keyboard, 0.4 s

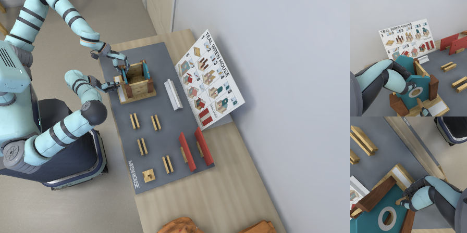R -214 960 558, 93 6 36, -6 100 -3, 5, tips 13 29 104, 20 46 105, 5 46 106. L -171 876 579, 19 84 -50, -94 1 -33, 2, tips 14 -31 104, 18 -46 105, 4 -46 105. Base. Camera 1044, 8 92 38, 100 -9 0

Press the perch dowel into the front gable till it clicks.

R> d4 w2 x5 thumb 0 5 -3 index 0 -2 -1 middle -1 -3 -2 L> f1 x2 thumb -2 6 7 index 1 -4 3 middle 0 -3 1
